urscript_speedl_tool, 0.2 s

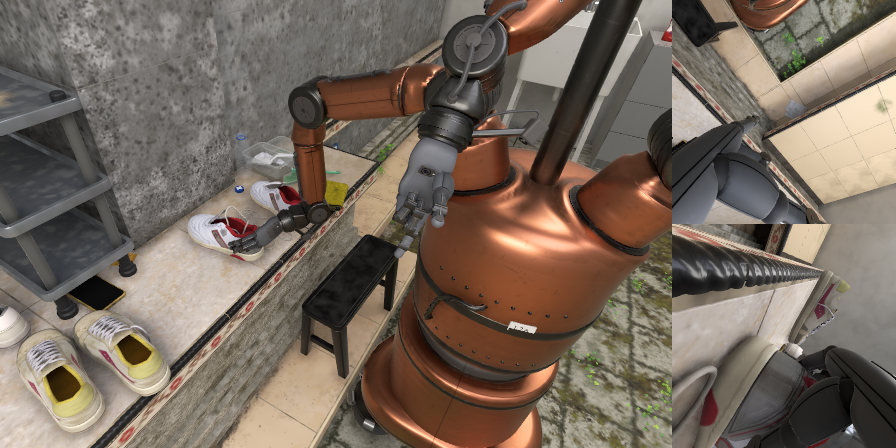R -215 728 826, -84 43 34, -38 0 -93, 81, tips 14 -13 103, 18 87 105, 4 90 105, -11 90 102. L 107 287 336, -27 33 -91, 18 -91 -38, 77, tips 13 11 103, 16 -123 77, 4 -34 54, -8 -31 49. Camera 779, 3 62 78, 100 -5 0

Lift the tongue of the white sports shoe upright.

speedl(in_tool([-0.018, 0.001, -0.121, 0.00, 0.03, 0.01]), a=5) # right
rq_move(0) # right
set_thumb([-0.003, 0.008, 0.003]) # right
set_index([0.000, 0.000, 0.000]) # right
set_middle([0.000, 0.000, 0.000]) # right
set_ring([0.000, 0.000, 0.000]) # right
speedl(in_tool([0.000, 0.000, 0.000, 0.00, 0.00, 0.00]), a=5) # left
rq_move(13) # left
set_thumb([0.000, 0.000, 0.000]) # left
set_index([0.000, 0.000, 0.000]) # left
set_middle([0.000, 0.000, 0.000]) # left
set_ring([0.000, 0.000, 0.000]) # left
